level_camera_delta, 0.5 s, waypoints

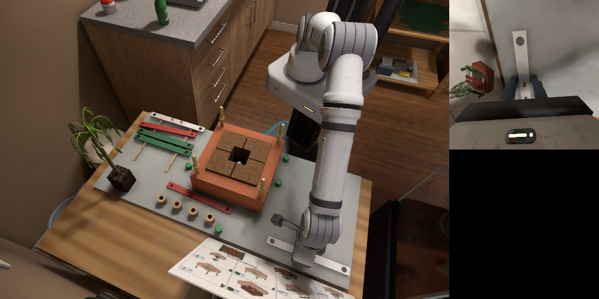R 199 772 186, 1 100 0, 38 0 92, 32. Camera 797, -1 82 57, 100 1 0

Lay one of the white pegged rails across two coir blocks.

R500496500500501500468
